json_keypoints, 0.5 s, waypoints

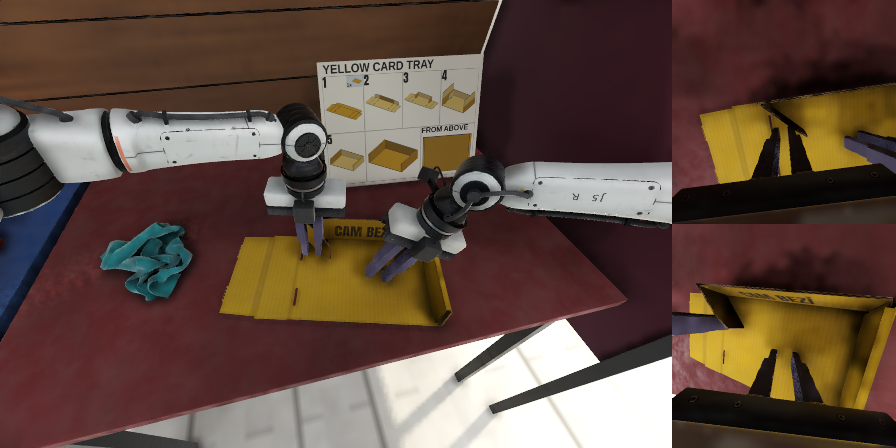R 436 -86 21, 2 40 -92, -4 -91 -40, 26. L 483 49 42, 0 0 -100, -5 -100 0, 15. Base. Head 0 49. Camera 146 1 497, 66 0 -75, 0 -100 0
{"right": {"points": [433.7, -134.4, 131.3, 437.3, -65.1, 30.7, 435.6, -107.2, 12.2]}, "left": {"points": [483.2, 49.0, 162.3, 482.2, 31.9, 42.2, 483.8, 66.7, 42.3]}, "base": [0.0, 0.0, 0.000], "head": [-0.001, 0.850]}

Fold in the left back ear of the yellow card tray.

{"right": {"points": [433.2, -138.1, 120.9, 436.0, -69.2, 19.7, 434.0, -113.9, 0.9]}, "left": {"points": [505.8, 30.9, 163.0, 504.9, 13.3, 43.1, 506.5, 48.3, 43.0]}, "base": [0.0, 0.2, 0.001], "head": [-0.002, 0.848]}
